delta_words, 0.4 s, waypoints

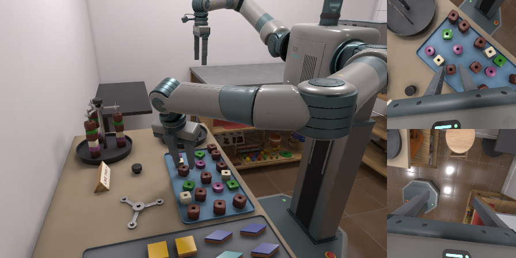R 37 260 1332, 0 100 0, -25 0 97, 128. L -26 445 665, 14 94 30, 91 0 -42, 41. Base. Camera 496, 0 44 90, 100 -1 0

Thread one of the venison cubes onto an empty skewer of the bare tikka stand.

R right 0 L left 2 down 25 away 1 B500500500
